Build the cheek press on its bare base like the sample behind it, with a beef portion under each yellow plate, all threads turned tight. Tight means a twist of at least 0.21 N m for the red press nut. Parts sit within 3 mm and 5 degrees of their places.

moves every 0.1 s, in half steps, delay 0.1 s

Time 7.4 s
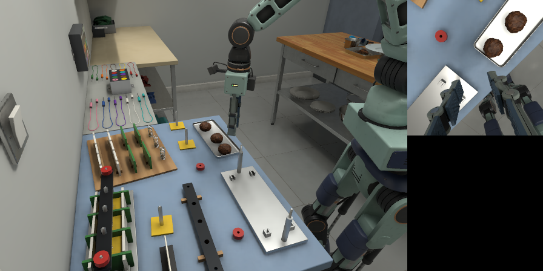C532 R524606437498600501525500597044e594483425

R490544535
R485558548500504500500
R485566552500506500500
R486562546498504500522
R490550535500502500500
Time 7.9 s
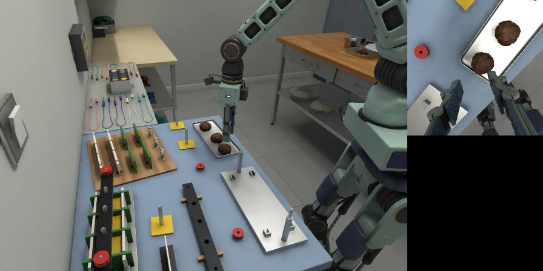C532 R520621449499600500529500596044e582491430

R494542521
R498528510
R499514504
R500504500
hold
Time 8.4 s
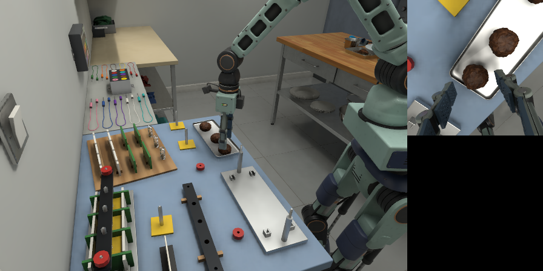C532 R519628452499600501529500596066e578495431

hold
hold
R500512502498502500500
R500526502
R500530502
R500524500
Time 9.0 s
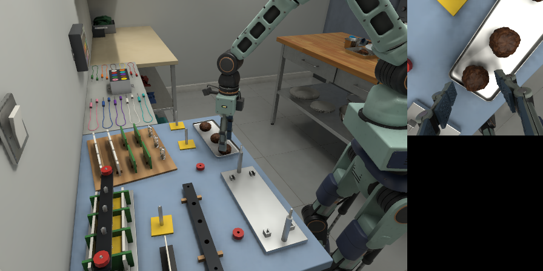C532 R519630453499600500530500595066e576496432

R500514498
R500508500
hold
R500500500
R500500500500500502478
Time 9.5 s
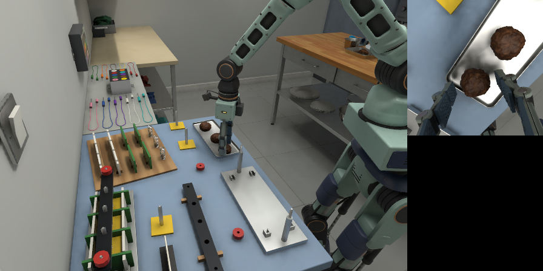C532 R519634453499600500530500595066e574498433

hold
R500500500500500500500
hold
hold
hold
